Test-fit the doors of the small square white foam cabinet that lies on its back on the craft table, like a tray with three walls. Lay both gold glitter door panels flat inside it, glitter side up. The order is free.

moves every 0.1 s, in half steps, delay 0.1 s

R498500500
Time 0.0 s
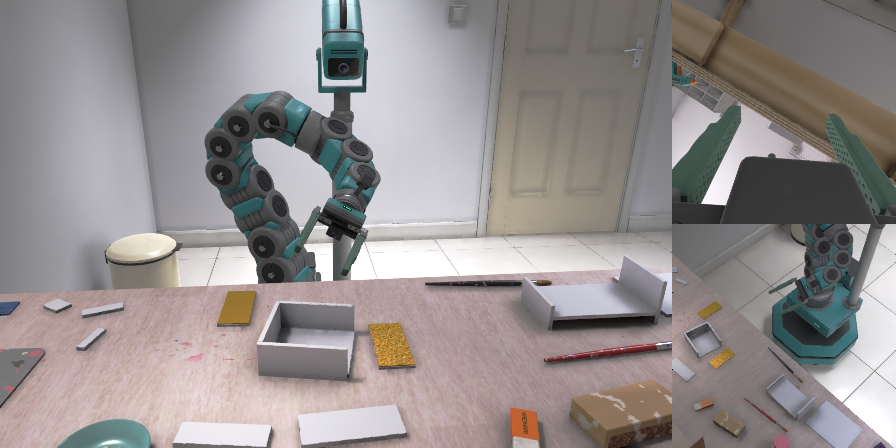C519 R497586454470529409589542484080e471535539

R500496500
R500482500e500482500
R498466500e500464500
R498454500e498456500
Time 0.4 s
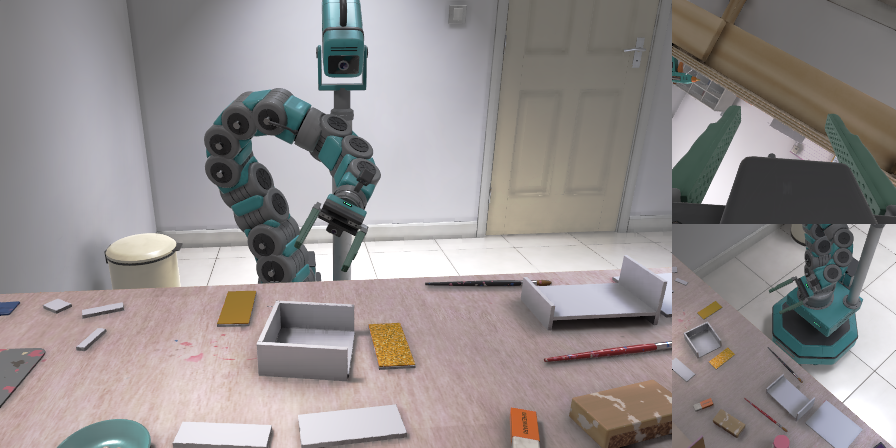C519 R498583454470529409589542484080e471533539

R498448498e494456501
R498452498e496458501
R498458500e500460500
R500462500e502460500
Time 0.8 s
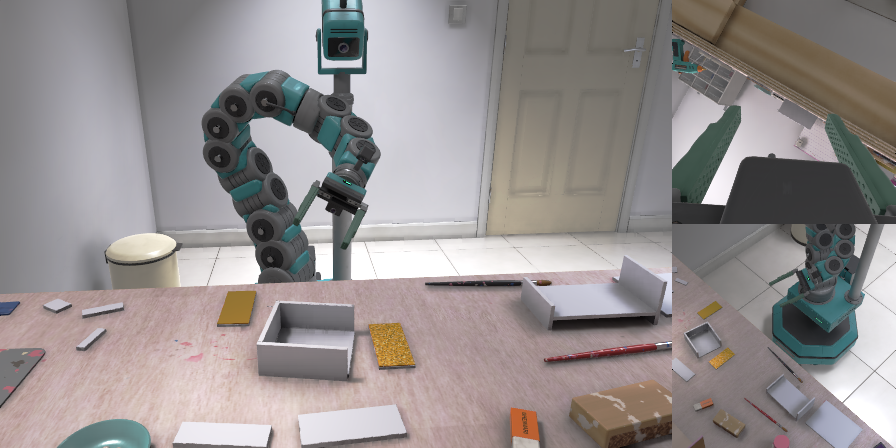C519 R497573454470529409589542484080e470523539

R500464500e502460500
R498472500e506462499
R498486498e504478499
Re502494500
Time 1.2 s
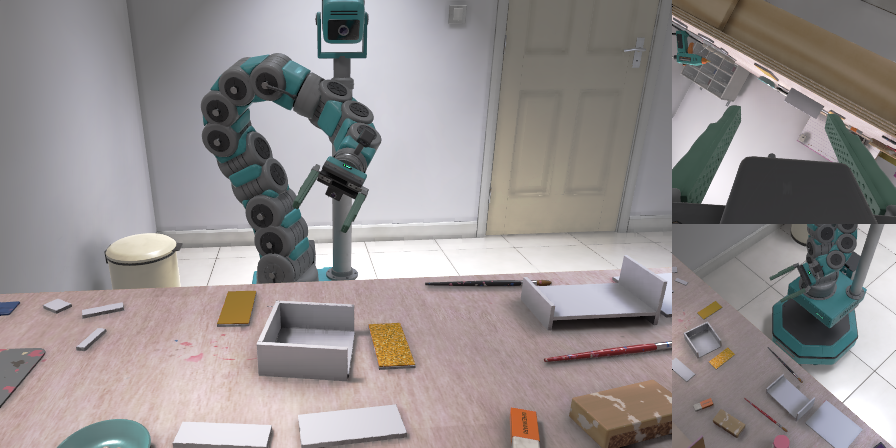C519 R497566454470529409589542484080e471515539

hold
hold
hold
R508488487496496501476
R520476471494490501500
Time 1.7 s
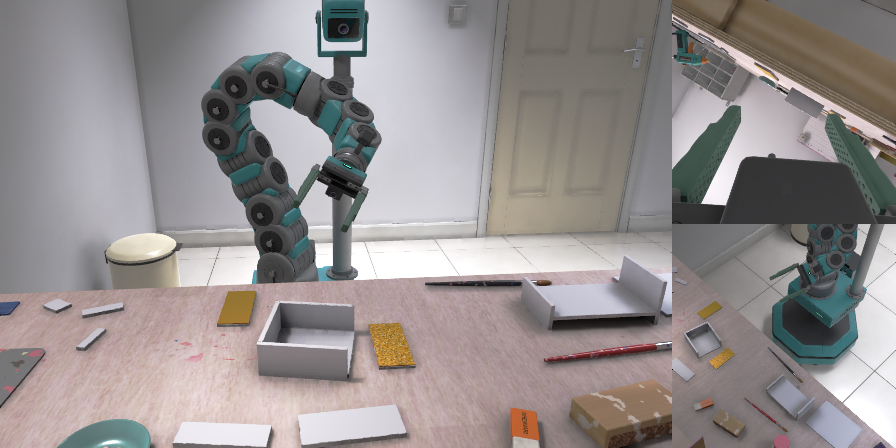C519 R498566454470529409589542484080e471514539

R532462455490484501500
R544448441486478504500
R557436431483470509500
R568424423480462513500e543494528
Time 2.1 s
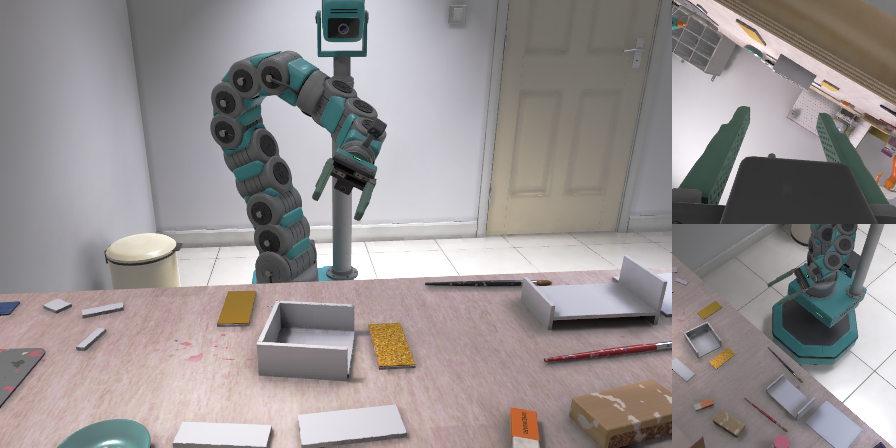C519 R506556443481520404589544492059e476513541

R576420422481458521500e548494521
R578424424484456527500
R578436426485454537500
R570448427487454546500
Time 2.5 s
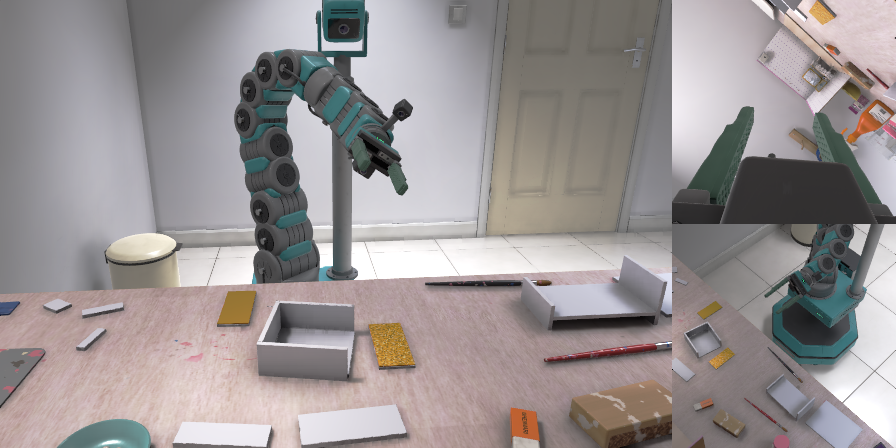C519 R524541425508507401580559510056e486511542

R550466430494458553500
R530486431496462557500
R518496433496466559500
R509500438495466559500
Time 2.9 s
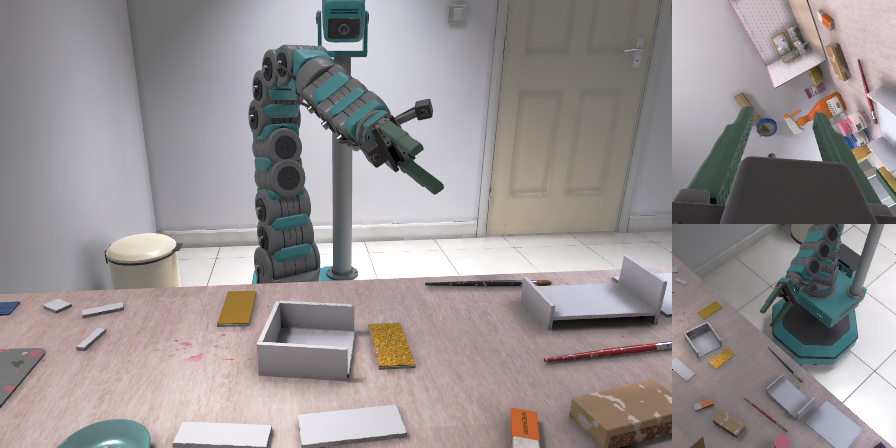C519 R534536409532513406544586527056e487508530

R510498444493464560500
R513490448490462556500
R516488455486460555500
R517490461483460553500
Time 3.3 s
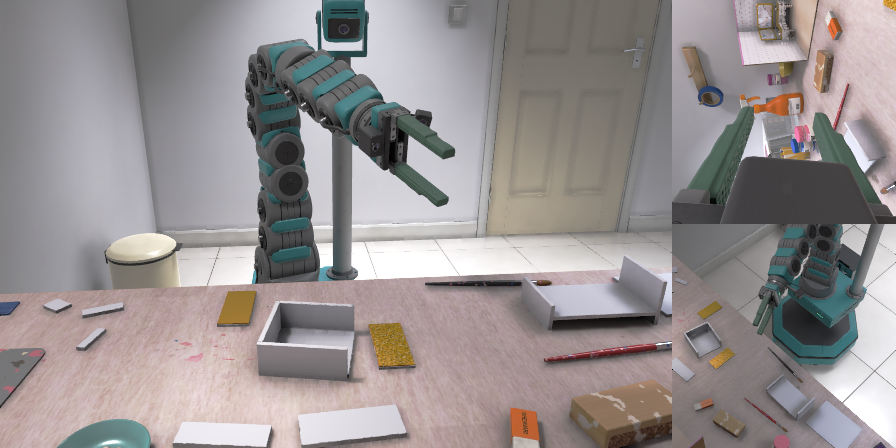C519 R538535396548528417488596525056e477507508

R513492468483460551500
R508506471485462553500
R494522473490466556500
R482536474492472558500
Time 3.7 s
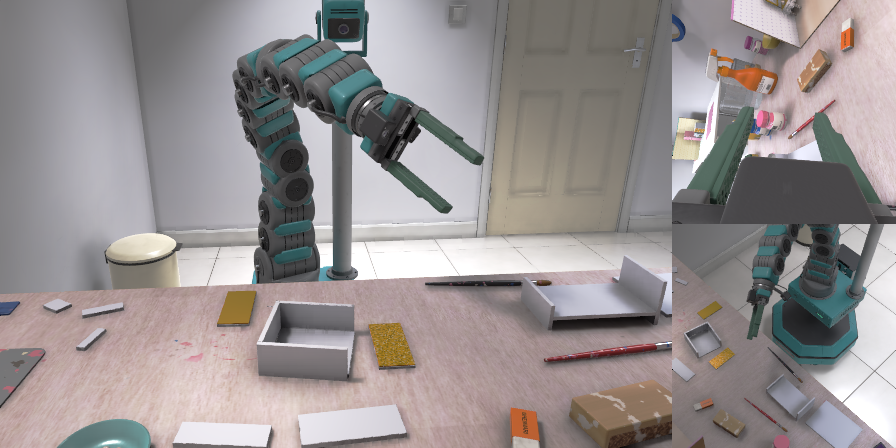C519 R540536390556540428450586509056e473508497

R468546472496476559500
R458550474501480563500
R447552471504486566500
R441546472506490566500
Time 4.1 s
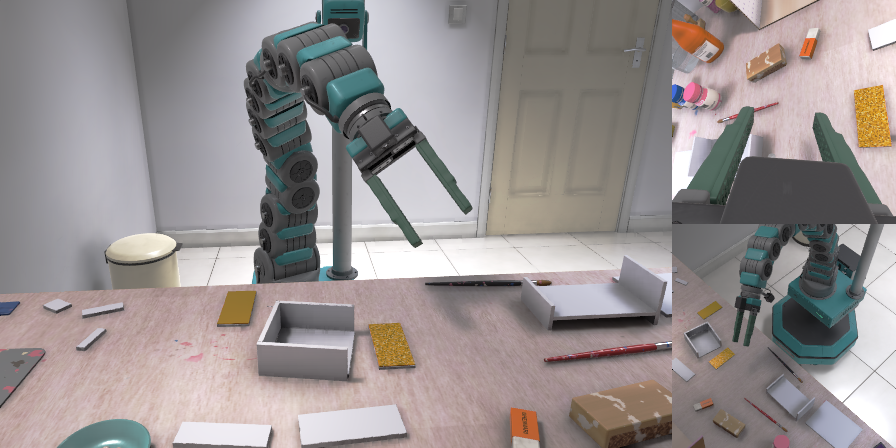C519 R532547383544564437416554496056e479509486

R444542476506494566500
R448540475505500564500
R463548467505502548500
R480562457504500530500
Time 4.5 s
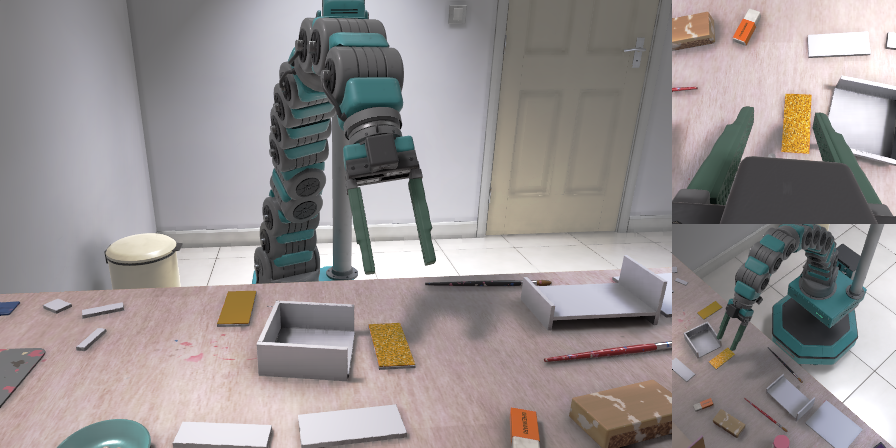C519 R521556378511581442401510494056e494512476

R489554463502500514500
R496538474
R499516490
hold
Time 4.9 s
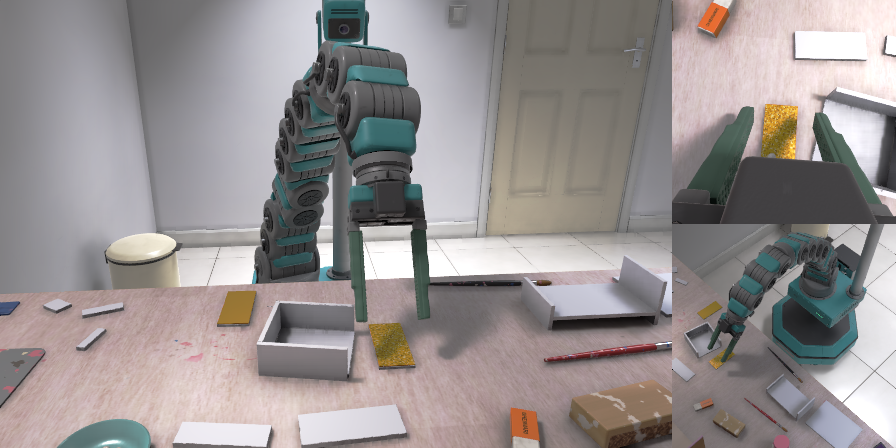C519 R519567370504583444400500494056e500519468

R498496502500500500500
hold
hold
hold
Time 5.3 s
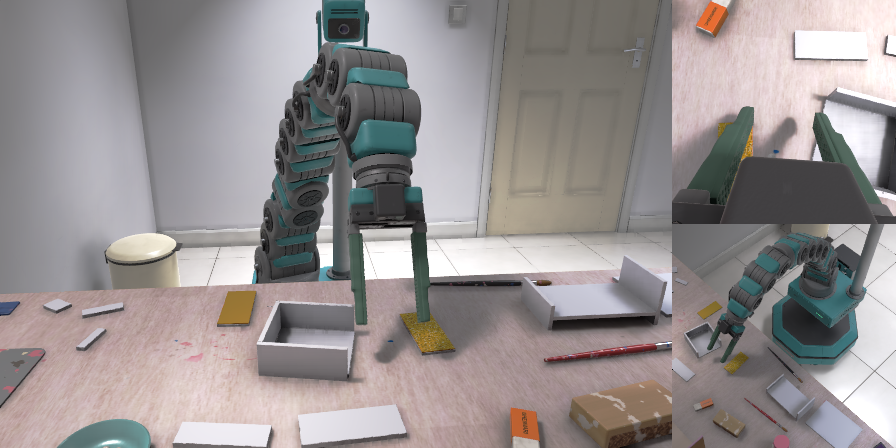C519 R519568370504583444400500494056e500519467

hold
R514498512500496500500
R532498524500490500500
R550496535500484500500
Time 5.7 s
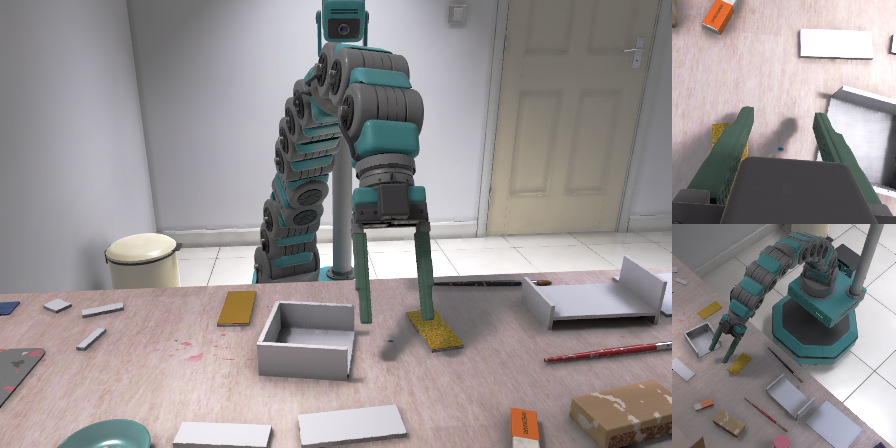C519 R523568373505583444400500490056e500518469

R558498538500482500500
R551506529500484500500
R535512515500488500500
R517508506
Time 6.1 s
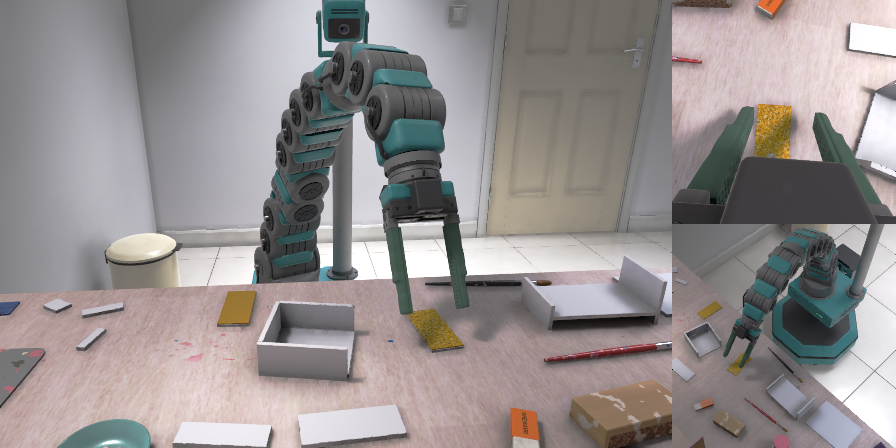C519 R533569378511583445402500480056e503517473

hold
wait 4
R498496502
hold
R496496503
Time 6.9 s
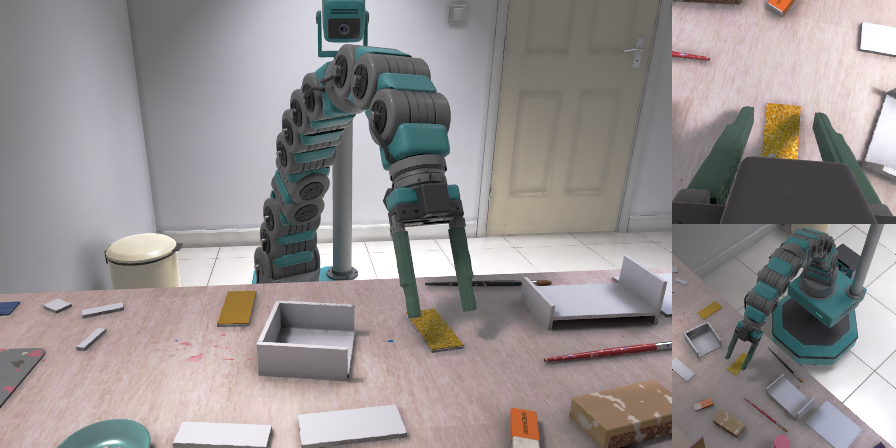C519 R534569378512583445402500478056e504517473

hold
hold
hold
R500504498
R501512492
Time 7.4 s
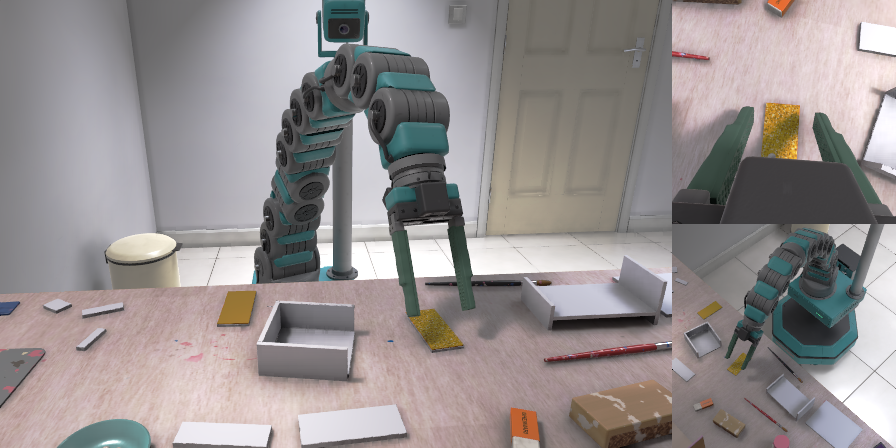C519 R534569378512583445402500478056e503517474

R502520488
R504522485
R502520488
R503516490
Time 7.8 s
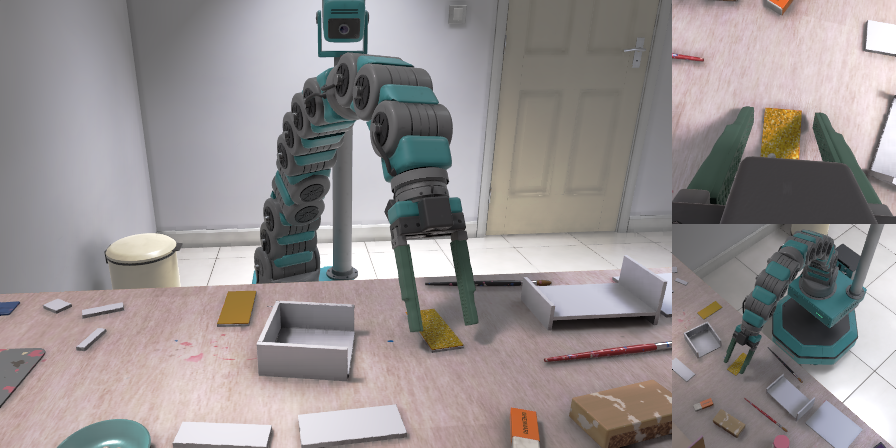C519 R535574376512583446402500478056e504519471

R501512492
R499508494
hold
R498498500500500498480
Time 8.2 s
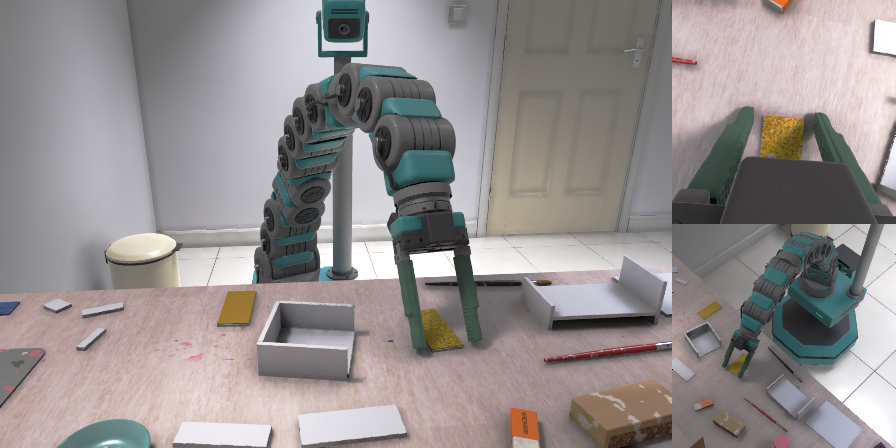C519 R535577374512583445402500478056e505521469

hold
R500498502500500500500
hold
R498498502
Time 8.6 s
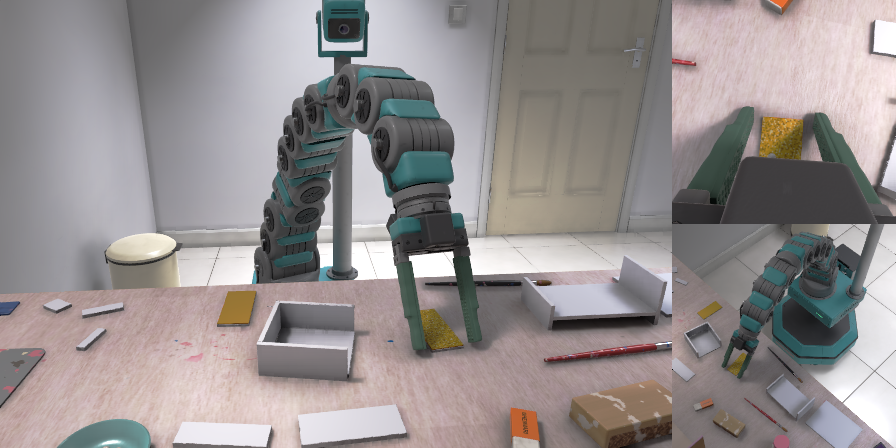C519 R535577373512583445402500478056e505521469

hold
hold
hold
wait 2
R498482502
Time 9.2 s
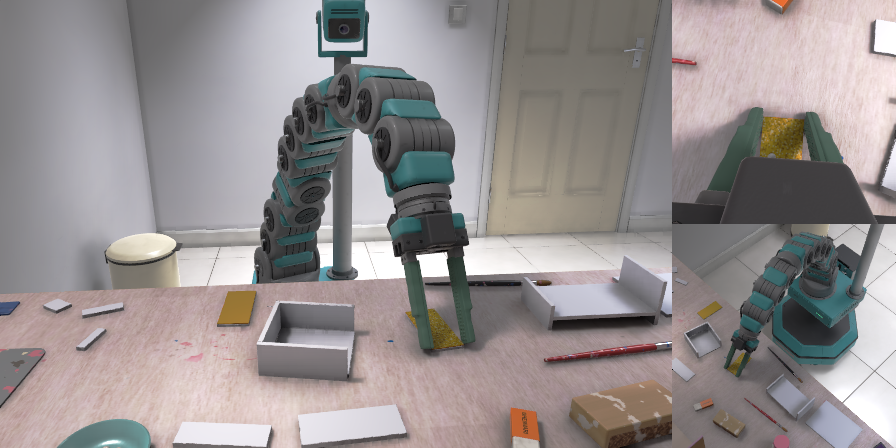C519 R535577374512583445402500478039e505521469

R496462501500496500500
R492444499498486502500
R483438496497476507500
R473448494493460509500
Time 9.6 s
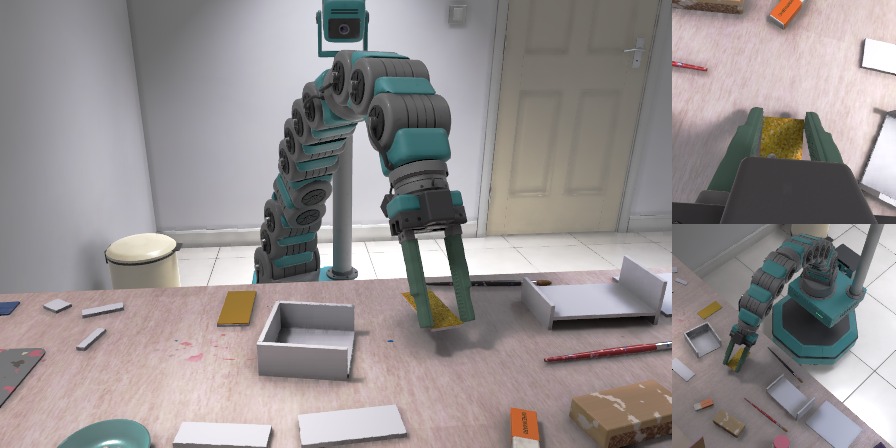C519 R534568373515583446404499471039e504520468

R465470493491448509500
R460482492491444509500
R462490491489444510500
R464496491489444510500
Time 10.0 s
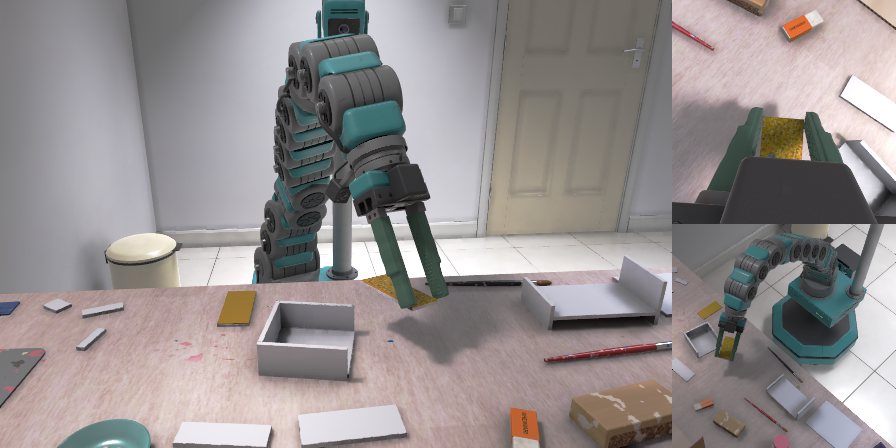C519 R527562372529581450423489437039e494520465

R463496493487444510500
R464502491485444510500e471546454
R465500495485444508500e464548451
R469504494485450506500e453534456
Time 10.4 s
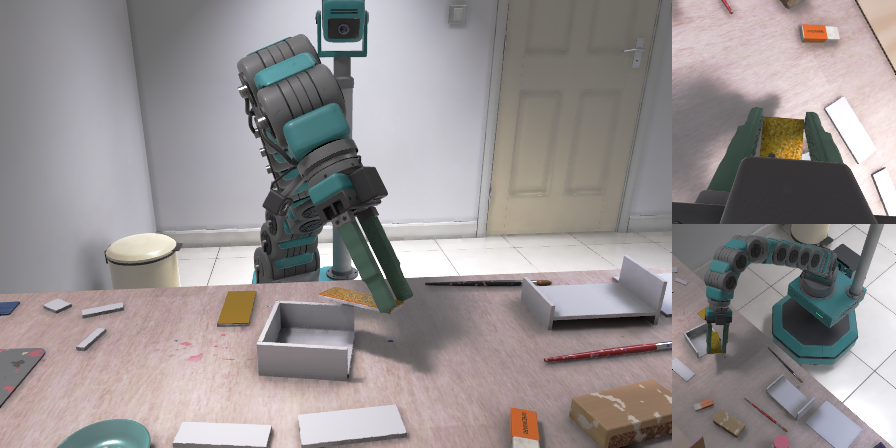C519 R519562370543579458457477413039e485526457

R471506494484458504500e451524467
R479502497486468502500e458516478
R484502498490478501500e467510485
R492500501494488501500e484504490
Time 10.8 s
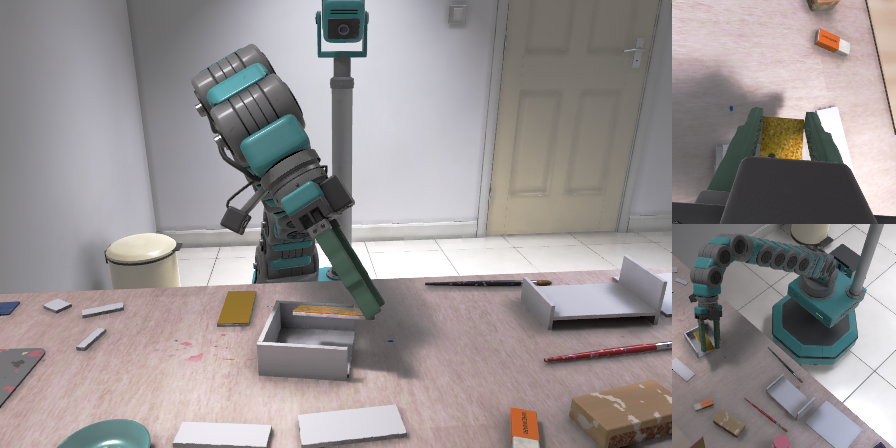C519 R514563368552577463485466407039e475531451

R496500501e495504495
hold
R498500502
R498500502
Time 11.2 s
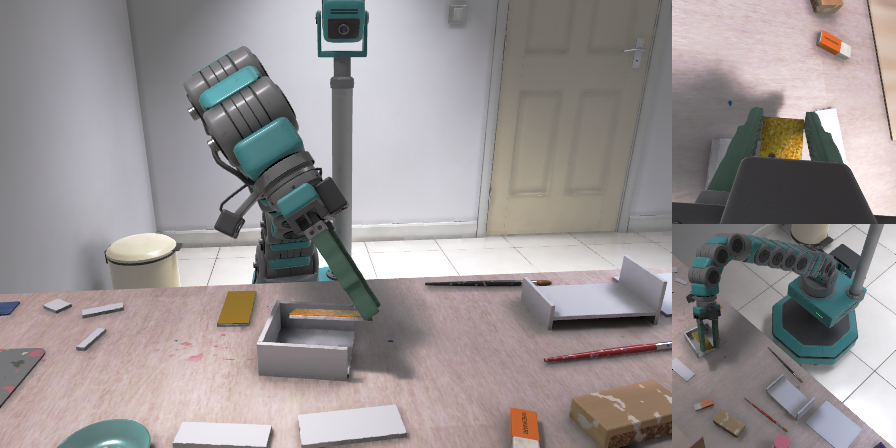C519 R513563368553576463488464407039e473531450

R498508500502500500500
R498518498504500499500
R497526496506500501500e497518480
R497530494506500501500e495518480
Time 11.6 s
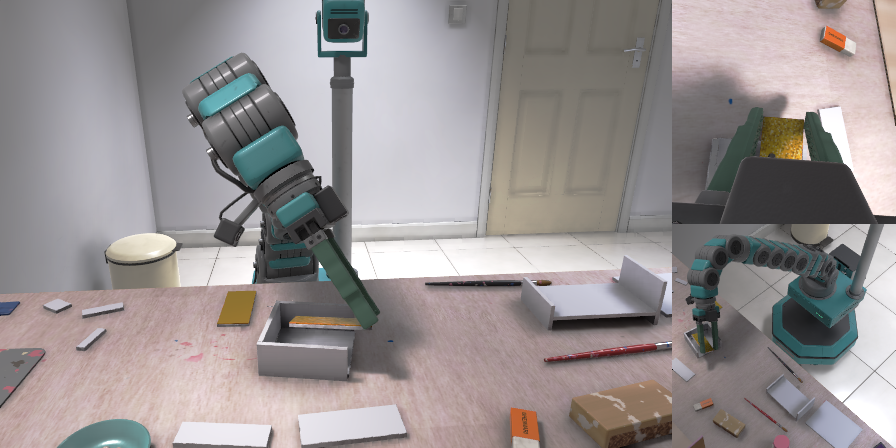C519 R513566368553577465488466407039e473532450

R497532494504500501500e496512486
R498526498
R498514502500500500500
R498508500500500500510
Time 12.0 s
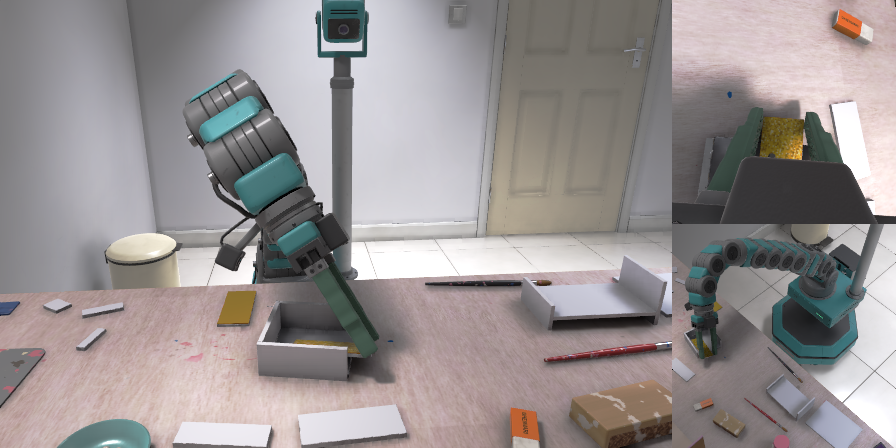C519 R513573367552579467488469406039e472533448

hold
hold
R498498502
hold
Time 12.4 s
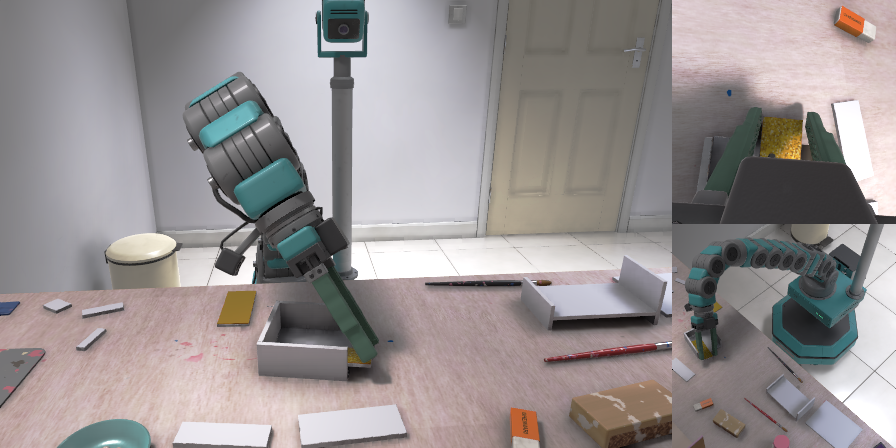C519 R513574367552579468489469406046e472533448

hold
hold
R506498501
R514498500
R518498499
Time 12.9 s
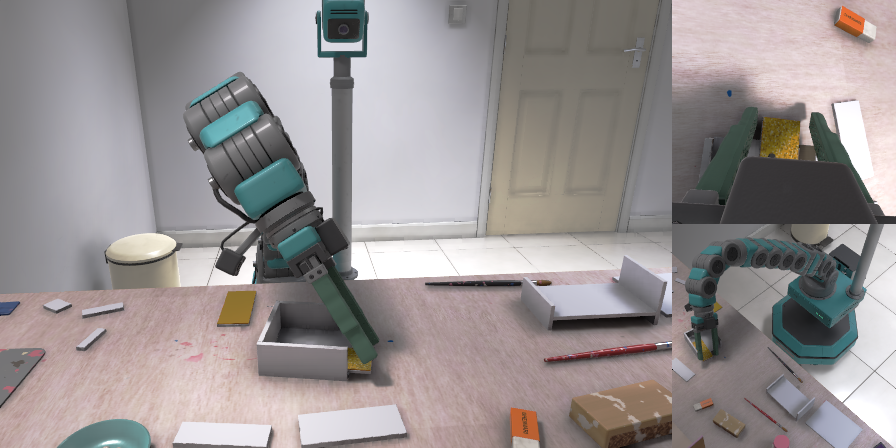C519 R514574366552579468489469406049e472533448

R516498500
R510498501
hold
hold
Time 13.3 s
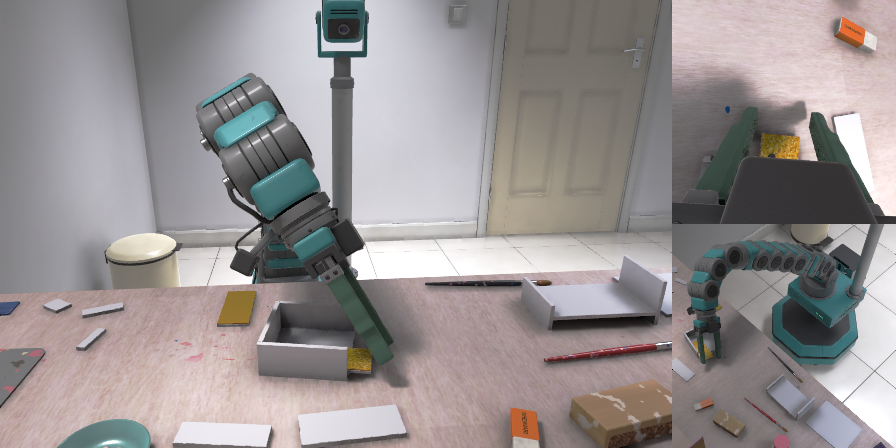C519 R517574366552579468489469406049e474534447

R498498502500500498460
R498498502500500498460
R498498502500500500460
hold
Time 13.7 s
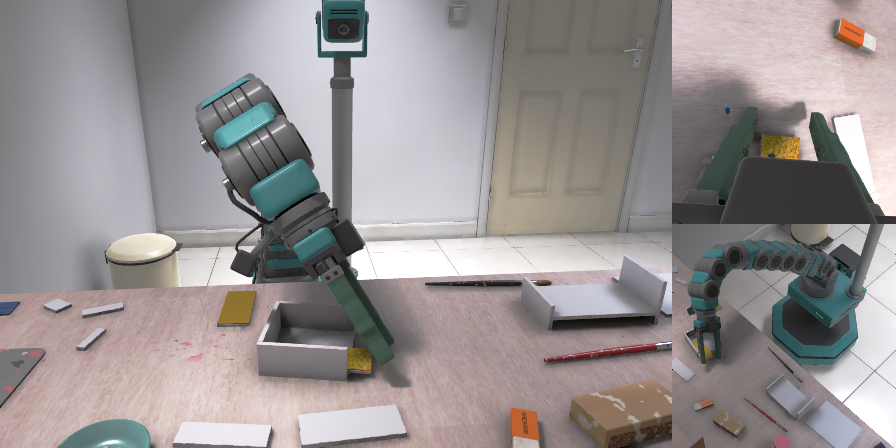C519 R517574366553578468488469406044e474534447

R498498500500500500468
hold
hold
hold
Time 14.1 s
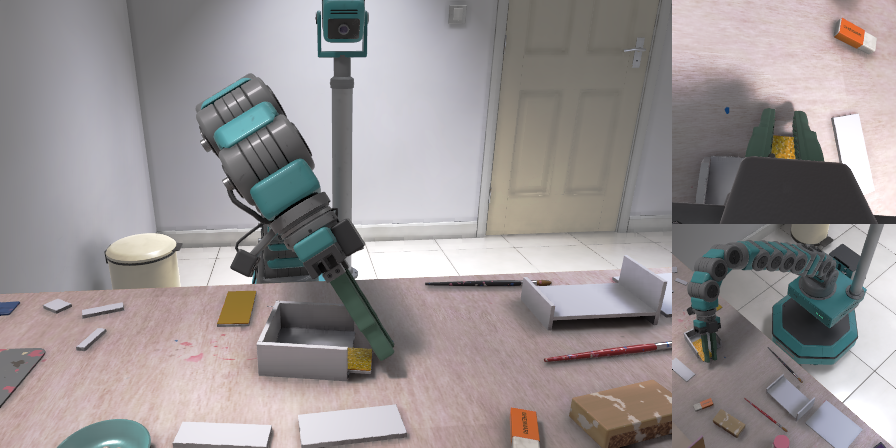C519 R517574366553579468488469406012e474534447

hold
hold
R496500501502504502500
R496504499503512508500
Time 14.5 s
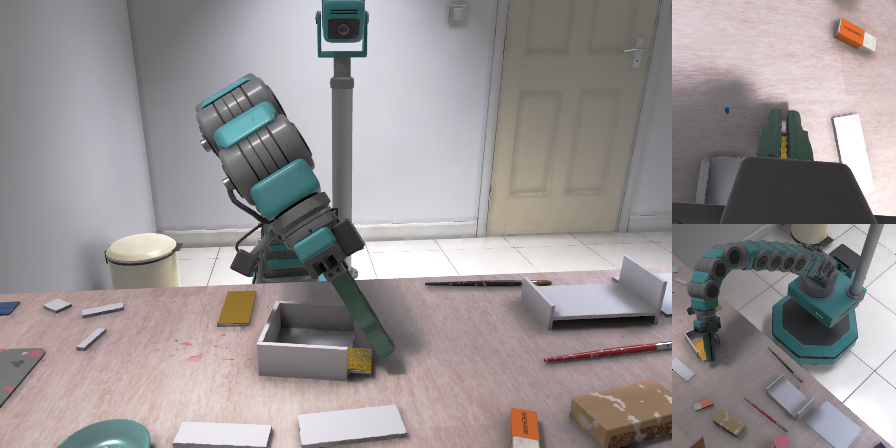C519 R517574366552579468487470406005e475534447

R496506499504520514500
R494506499507524517500
R486504500506520515500
R478502501503510510500
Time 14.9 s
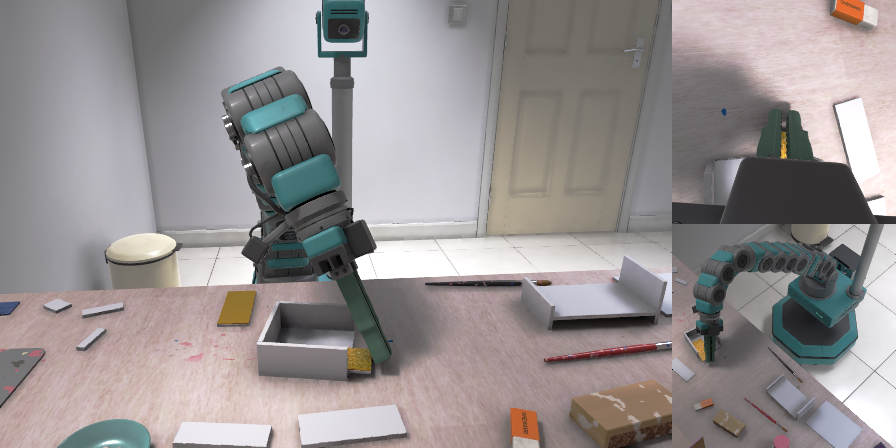C519 R516576365539585465477472407005e480532448

R472496504499502504500
R470496504498500502500
R476496503
R482498503
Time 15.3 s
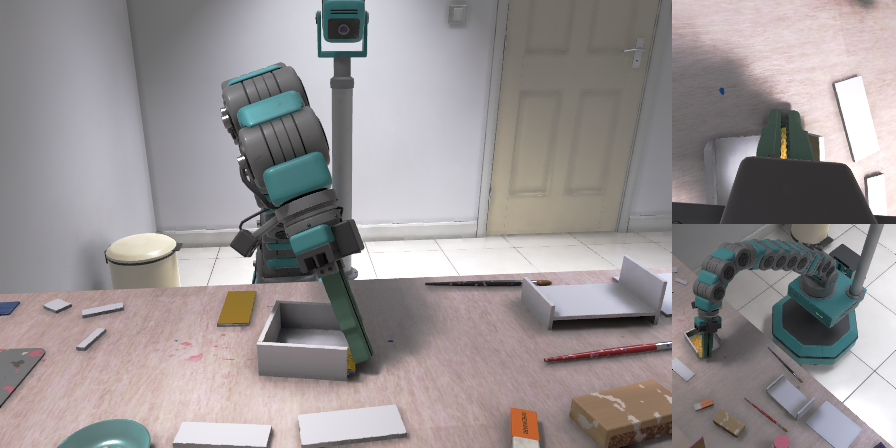C519 R511576366535586464476471407005e479531450

R488498504
R494496503
hold
hold
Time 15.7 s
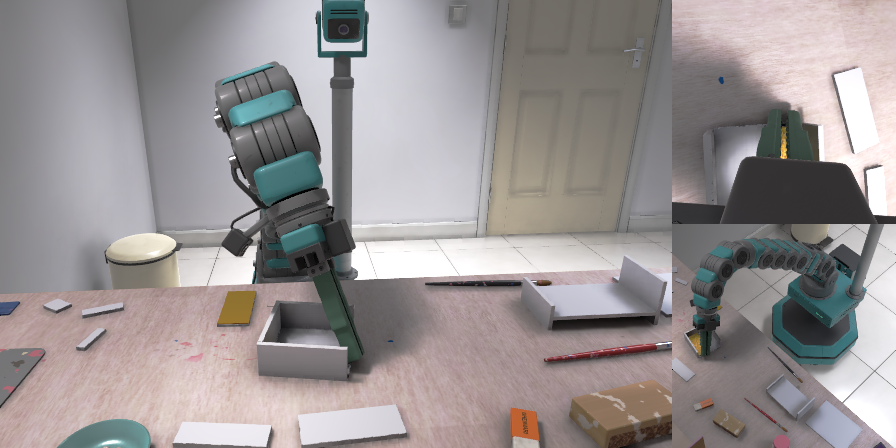C519 R509576366535587464476471407005e478531450

R502482502494500499500
R508464501488500498540
R512442502487502496540
R509432505489508496540
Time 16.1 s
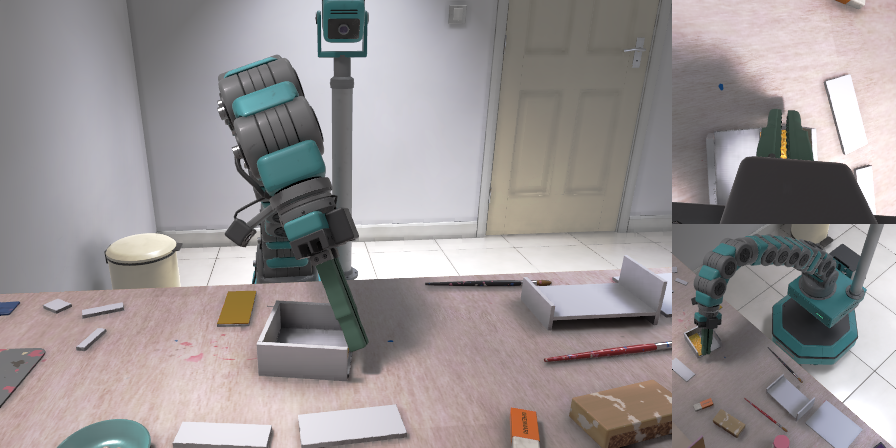C519 R510571366536584459476466409005e478528453

R483448521503526492540
R455468539516544488540
R438486545518552487534
R435496550516554488500
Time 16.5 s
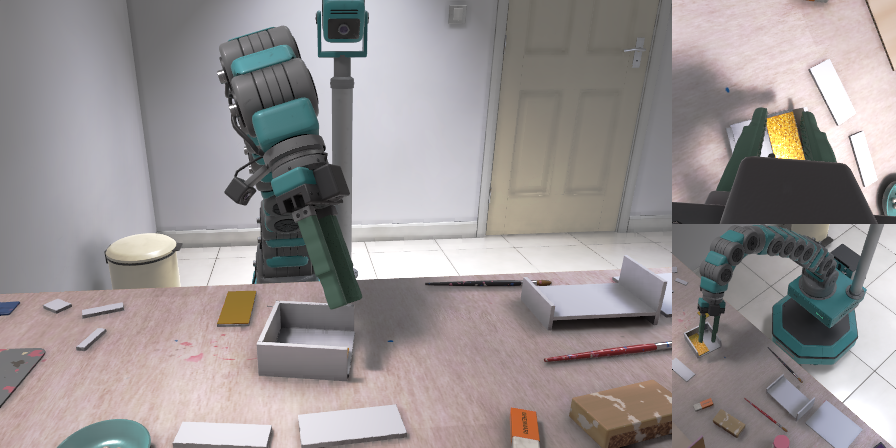C519 R505561372531584455452473417036e477521460

R435500550512556486500
R434498548508556487500
R433498550506554487500
R432500548504554487500
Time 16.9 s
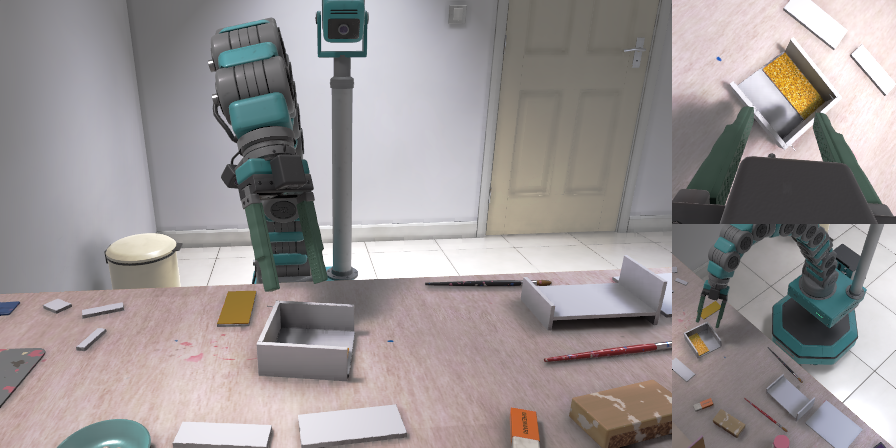C519 R489562384519584449416487447056e472509480

R434500548502556488500
R436504548502554486500
R442514535500548486500
R452526519501540490500
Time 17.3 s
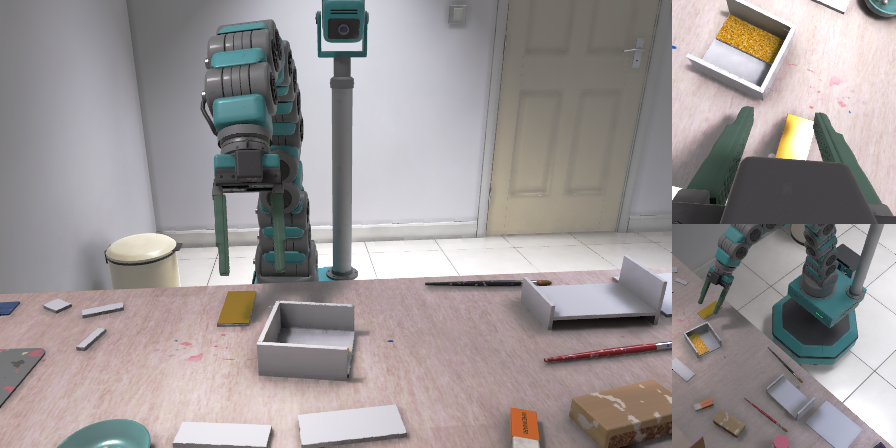C519 R477563393508583444402496481056e472505492

R472532500501526496500
R488530490502510498500
R497516490
R498502498500500500500
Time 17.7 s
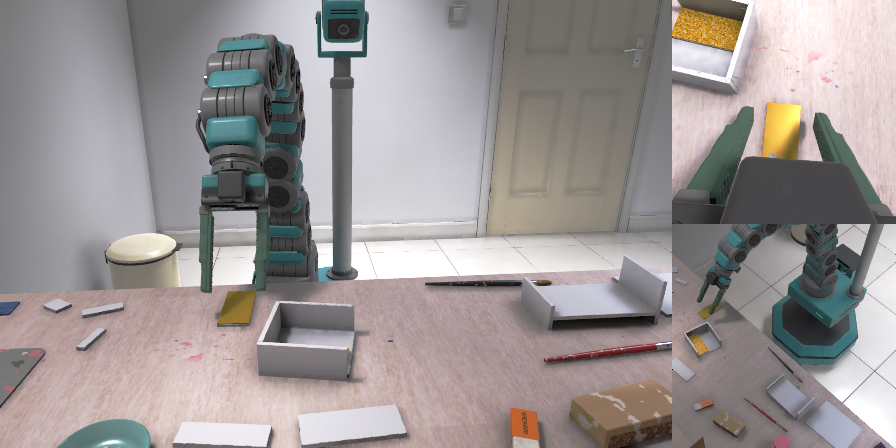C519 R472570392502583444400501497056e473507493

hold
hold
R499510494
R500520486
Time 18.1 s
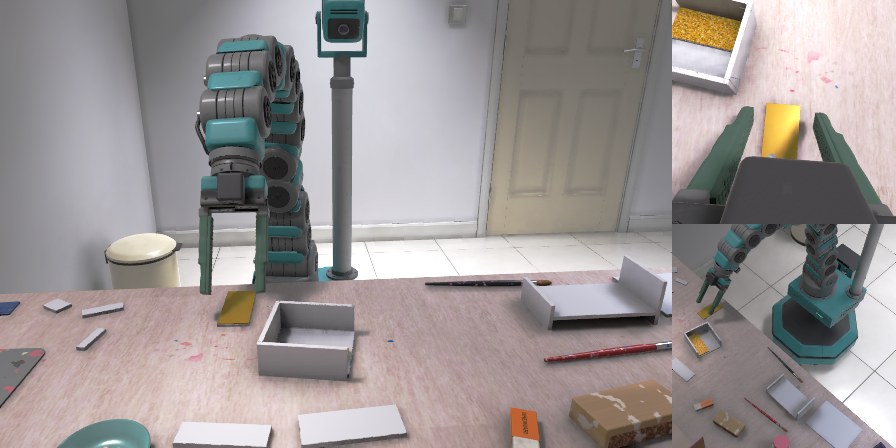C519 R472570392502583444400500497056e473507493

R501526482
R500526484
R498520488
R499512494
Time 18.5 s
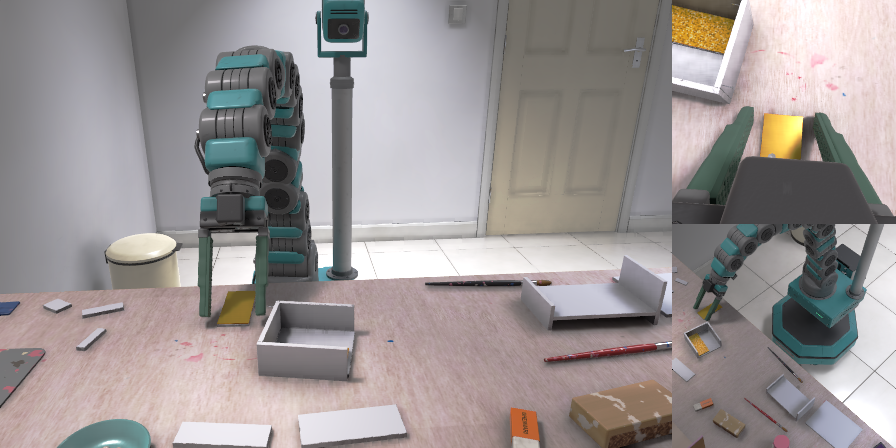C519 R472576388502583444400500497056e473509488

R500504498
hold
R498498500500502500480
hold
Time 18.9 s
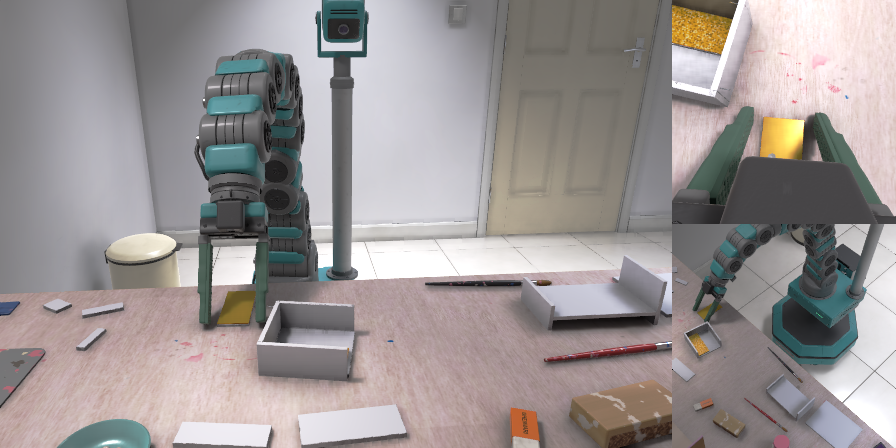C519 R472577387502583444400500497056e473510487

hold
hold
hold
hold
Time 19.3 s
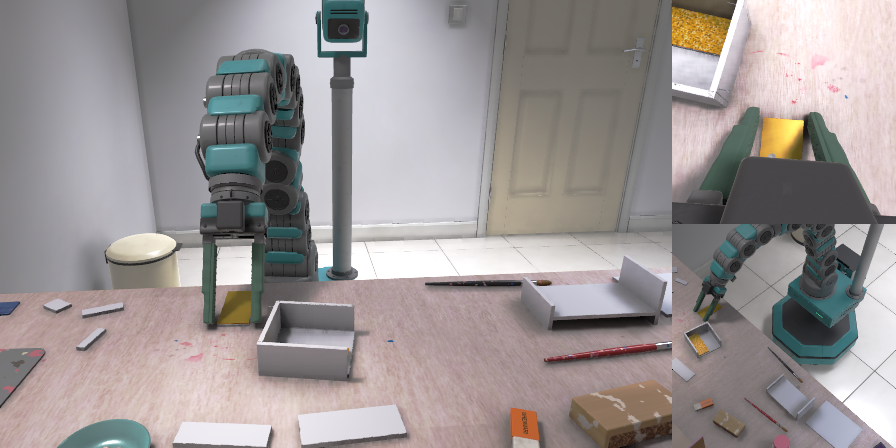C519 R472577387501583444400500498041e473510487

hold
hold
R498498502500500500497
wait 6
R500484502
R500468502
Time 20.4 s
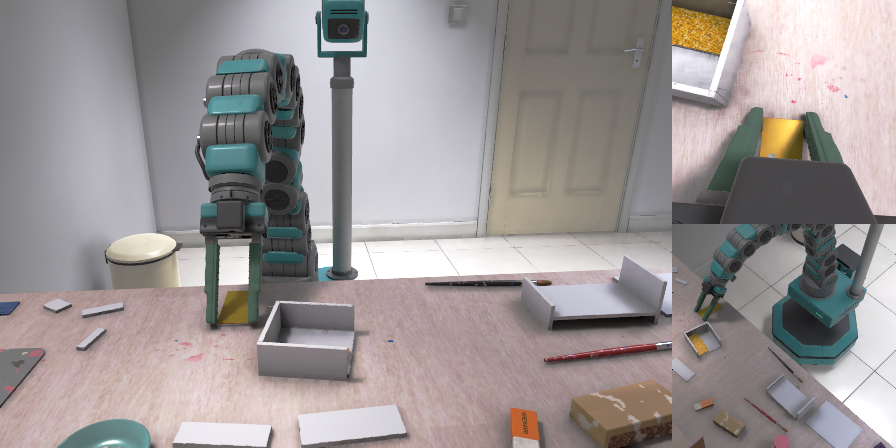C519 R472577387501583444400500498039e473510487

R498450502
R502438500498496500500
R520448495498480502500
R539466488499462504500
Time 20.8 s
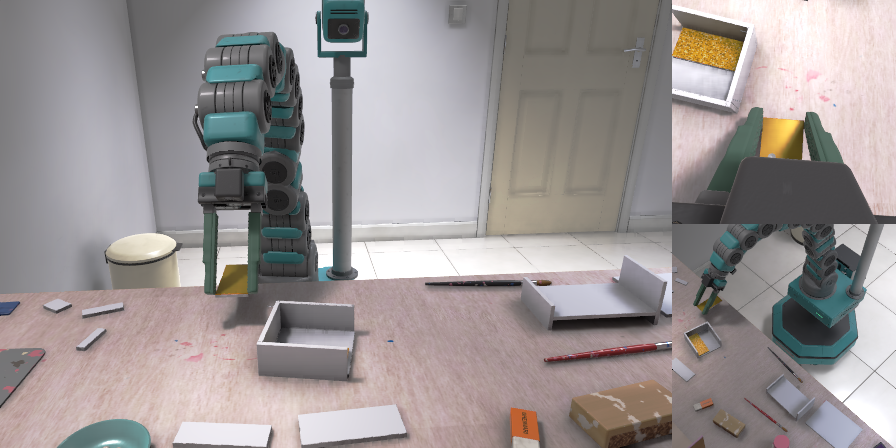C519 R473566387503583444400499494039e473508488

R550484485497452507500
R557496486497448507500
R559494485495446505500
R559496485495446505500
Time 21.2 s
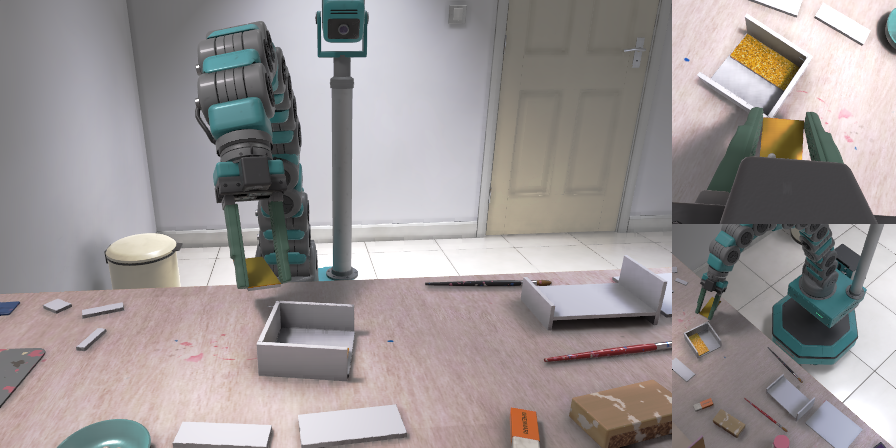C519 R485562384519582447409494459039e470509483

R557500486495446507500
R556498484493446505500
R559498487494448503500
R559498485492448503500
